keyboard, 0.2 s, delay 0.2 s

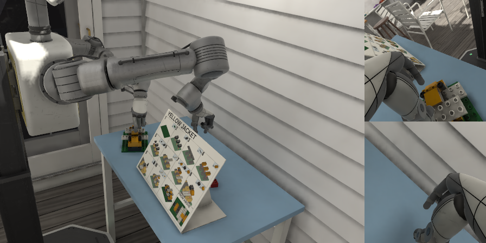R 119 668 1200, 0 100 0, 75 0 67, 26, tips 14 21 134, 16 80 135, 7 47 80, -11 44 71. L -184 729 1315, -7 100 -1, -16 0 99, 28, tips 15 -20 123, 17 -82 124, 7 -47 79, -11 -43 71. Base. Camera 1572, 3 46 89, 100 -6 0

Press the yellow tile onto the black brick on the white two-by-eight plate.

R> x1 L> a19 r13 w33 q3 z3
